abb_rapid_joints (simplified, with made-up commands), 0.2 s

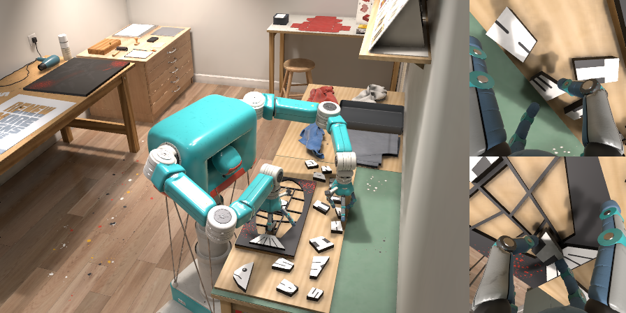R joints 72 24 -69 110 72 -102 156, 351 -44 74, 4 -8 -100, 49 -87 9, 37, tips 0 -26 123, 86 0 116, 0 24 123, -87 0 116. L joints 75 48 -74 88 -95 82 -95, 511 217 62, 0 1 -100, -85 -52 0, 40, tips 0 27 123, 96 0 109, 0 -26 123, -96 0 108. Torso joints 421. Base. Camera 1081 -1125 1212, -54 65 -54, 79 61 -4
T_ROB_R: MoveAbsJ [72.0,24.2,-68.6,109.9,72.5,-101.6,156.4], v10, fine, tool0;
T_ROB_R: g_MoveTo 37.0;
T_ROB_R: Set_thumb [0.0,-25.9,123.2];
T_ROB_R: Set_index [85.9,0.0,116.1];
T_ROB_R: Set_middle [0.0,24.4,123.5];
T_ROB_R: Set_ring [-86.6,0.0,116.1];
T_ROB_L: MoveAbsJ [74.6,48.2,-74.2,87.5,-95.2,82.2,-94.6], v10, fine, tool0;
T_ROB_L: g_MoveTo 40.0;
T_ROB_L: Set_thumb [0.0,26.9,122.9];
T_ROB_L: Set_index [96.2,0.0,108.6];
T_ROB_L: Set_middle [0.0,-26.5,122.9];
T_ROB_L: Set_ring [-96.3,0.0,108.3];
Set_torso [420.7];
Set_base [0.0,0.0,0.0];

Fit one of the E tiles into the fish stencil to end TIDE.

T_ROB_R: MoveAbsJ [71.9,24.1,-69.2,109.6,71.7,-101.5,156.3], v20, fine, tool0;
T_ROB_R: g_MoveTo 22.0;
T_ROB_R: Set_thumb [0.0,-22.3,122.2];
T_ROB_R: Set_middle [0.0,18.0,121.4];
T_ROB_R: Set_ring [-86.5,0.0,116.2];
T_ROB_L: MoveAbsJ [73.7,48.0,-74.6,86.5,-95.8,81.2,-96.0], v20, fine, tool0;
T_ROB_L: g_MoveTo 40.4;
T_ROB_L: Set_thumb [0.0,27.1,123.0];
T_ROB_L: Set_index [96.6,0.0,108.7];
T_ROB_L: Set_middle [0.0,-26.8,123.0];
T_ROB_L: Set_ring [-95.9,0.0,108.5];
Set_base [-0.1,0.0,0.0];
